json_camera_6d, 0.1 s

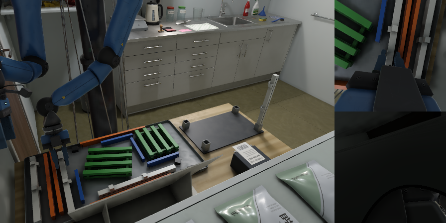R -486 86 696, 12 97 21, -37 -15 92, 94. L -407 201 895, 19 97 12, -88 22 -41, 26. Base. Camera 730, 5 -83 -56
{"right": {"position": [-0.486, 0.086, 0.696], "rotation": [-0.920, 0.189, -0.345, -0.374, -0.148, 0.916], "gripper": 0.094}, "left": {"position": [-0.407, 0.201, 0.895], "rotation": [0.427, 0.025, -0.904, -0.884, 0.221, -0.412], "gripper": 0.026}, "base": [0.000, 0.000, 0.000]}

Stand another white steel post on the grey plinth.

{"right": {"position": [-0.486, 0.086, 0.696], "rotation": [-0.919, 0.189, -0.345, -0.374, -0.148, 0.916], "gripper": 0.094}, "left": {"position": [-0.408, 0.213, 0.904], "rotation": [0.427, 0.025, -0.904, -0.884, 0.220, -0.412], "gripper": 0.026}, "base": [0.000, 0.000, 0.000]}
